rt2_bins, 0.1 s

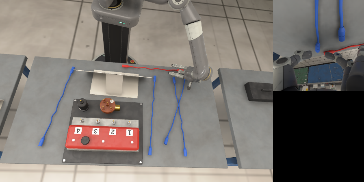R 276 601 49, -43 1 -90, -18 -98 7, 37, tips 0 -31 158, 30 125 157, 0 29 160, -30 125 157. Base. Camera 955 244 1055, -43 2 -90, -18 98 11

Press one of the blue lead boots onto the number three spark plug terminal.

0 127 128 123 128 128 128 193 128 128 128 128 128 128 128 128 128 128 128 128 128 128 128
